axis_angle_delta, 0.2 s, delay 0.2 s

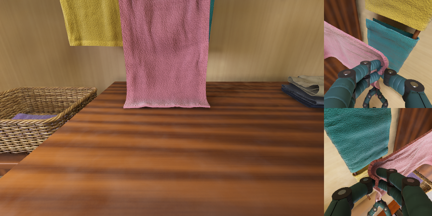R 643 -100 1124, 67 56 -49, -59 -1 -81, 0, tips 0 -6 145, 12 5 147, -12 5 147. L 639 97 1128, 66 -58 -48, 59 0 81, 0, tips 0 7 145, 12 -3 148, -12 -3 147. Base. Head 0 24. Camera 189 0 955, 91 0 -41, 0 -100 0

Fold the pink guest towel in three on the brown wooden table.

right position: 3.3 -0.1 -3.4; rotation: -0.19 0.95 -0.25 2.4; thumb: 0.0 2.5 -1.5; index: 0.0 -2.2 -1.2; middle: 0.0 -1.9 -1.0
left position: 3.3 0.0 -3.4; rotation: 0.12 0.98 0.17 2.3; thumb: 0.0 -2.5 -1.6; index: 0.0 2.3 -1.3; middle: 0.0 2.0 -1.1
base: 0.0 0.0 0.0
